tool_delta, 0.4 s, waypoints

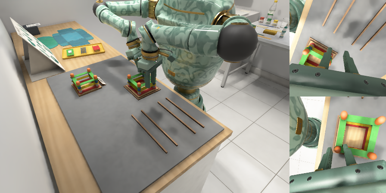R -19 459 799, 32 93 -20, -53 0 -85, 30. L 15 421 614, 0 100 1, -57 0 -82, 32. Base. Camera 550, -1 63 78, 100 2 0

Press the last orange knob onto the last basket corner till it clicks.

R509500483500482500500 B500500500
